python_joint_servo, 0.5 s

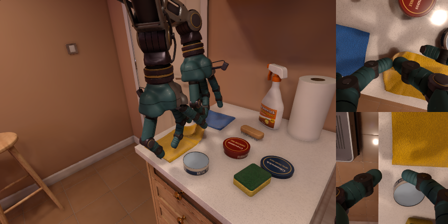R joints -20 52 -3 99 -28 38 38, 664 22 77, 1 -1 -100, 100 7 1, 40, tips 0 -36 232, 37 164 207, 0 32 235, -37 164 206. L joints -8 67 -8 53 -1 61 25, 892 49 109, -1 -21 -98, -94 -34 8, 0, tips 0 17 233, 37 -124 232, 0 -11 234, -37 -125 232. Torso joints 231. Camera 356 -381 451, 56 70 -43, 75 -66 -9
right.servo_j([-0.346, 0.913, -0.057, 1.729, -0.496, 0.661, 0.657])
right.gripper.move(0.040)
right.move_thumb(0.000, -0.036, 0.232)
right.move_index(0.037, 0.164, 0.207)
right.move_middle(0.000, 0.032, 0.235)
right.move_ring(-0.037, 0.164, 0.206)
left.servo_j([-0.137, 1.171, -0.137, 0.923, -0.013, 1.069, 0.442])
left.gripper.move(0.000)
left.move_thumb(0.000, 0.017, 0.233)
left.move_index(0.037, -0.124, 0.232)
left.move_middle(0.000, -0.011, 0.234)
left.move_ring(-0.037, -0.125, 0.232)
torso.move(0.231)

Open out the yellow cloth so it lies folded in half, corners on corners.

right.servo_j([-0.307, 1.020, -0.029, 1.591, -0.502, 0.686, 0.637])
right.move_middle(0.000, 0.033, 0.235)
left.gripper.move(0.001)
left.move_thumb(0.000, 0.000, 0.226)
left.move_index(0.037, -0.125, 0.231)
left.move_middle(0.000, 0.011, 0.224)
left.move_ring(-0.037, -0.124, 0.232)
